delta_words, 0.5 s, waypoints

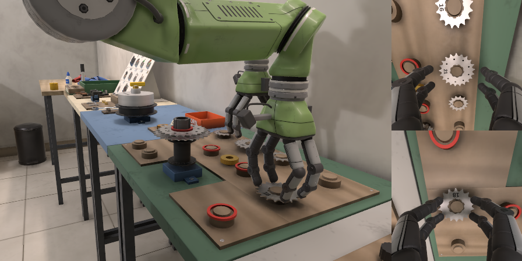R 147 216 468, 0 100 0, -47 0 88, 51, tips 19 -33 146, 18 34 146, -18 33 146, -18 -34 147. L 150 188 743, 0 100 0, 91 0 42, 90, tips 18 53 147, 18 -53 147, -18 -53 147, -18 53 146. Base. Camera 245, 0 25 97, 100 -1 0

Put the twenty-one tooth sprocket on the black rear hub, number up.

R right 0 close 15t500512497i500482496m500483496r500518496 L right 1 down 28 tipaway 0 close 19t500488500i500509500m500510500r500489500 B500500500
